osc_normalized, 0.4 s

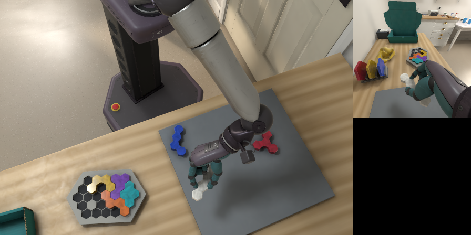R 609 -208 138, 43 -36 -83, -64 -77 0, 13, tips 15 27 124, 16 63 125, 7 45 63, -10 43 56, -22 42 51. Base. Camera 740 -391 1049, -33 24 -91, 59 81 0

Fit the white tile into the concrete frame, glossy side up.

[-0.248, -0.499, -0.060, -0.004, -0.005, -0.436, 1.00, 0.000, 0.000, 0.000, 0.000, 0.000, 0.000, 0.000, 0.000, 0.000, 0.000, 0.000, 0.000, 0.000, 0.000, 0.000, 0.000, 0.000, 0.000]
